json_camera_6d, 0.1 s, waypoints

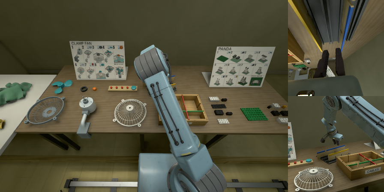R 139 -149 857, 33 39 86, -46 -73 51, 19. Camera 674, 0 -65 -76
{"arm": {"position": [0.139, -0.149, 0.857], "rotation": [-0.824, 0.563, 0.063, -0.458, -0.728, 0.510], "gripper": 0.019}}

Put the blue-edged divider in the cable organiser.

{"arm": {"position": [0.118, -0.175, 0.888], "rotation": [-0.880, 0.442, 0.171, -0.287, -0.785, 0.549], "gripper": 0.019}}
